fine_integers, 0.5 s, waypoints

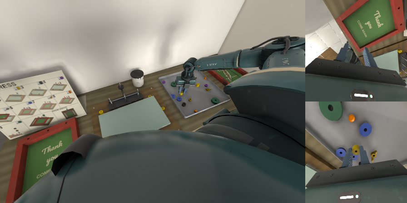R 399 -457 844, 0 -1 -100, -49 -87 1, 21. L 317 351 1044, -1 1 -100, 71 -71 -1, 45. Base. Head -31 53. Camera 93 -38 1365, 52 -31 -80, -51 -86 0
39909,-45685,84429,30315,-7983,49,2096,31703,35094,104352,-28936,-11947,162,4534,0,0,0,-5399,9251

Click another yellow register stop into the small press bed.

43440,-38633,90607,30905,-5369,141,0,31710,35107,104369,-28940,-11949,157,4534,-24,-20,-1,-5392,9249
